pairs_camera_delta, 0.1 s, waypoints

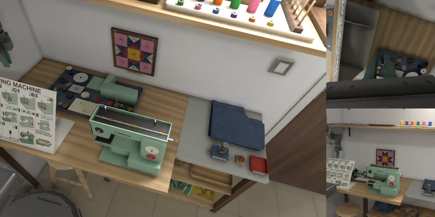R -680 -200 875, -21 63 75, -12 -78 61, 15. Base. Camera 892, 12 -63 -77

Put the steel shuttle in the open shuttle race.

position x=+46 y=+0 z=+87 rotation rx=-1.0 ry=+6.1 rz=+4.2 | base forward=+0 left=+1 turn_left=+0.0
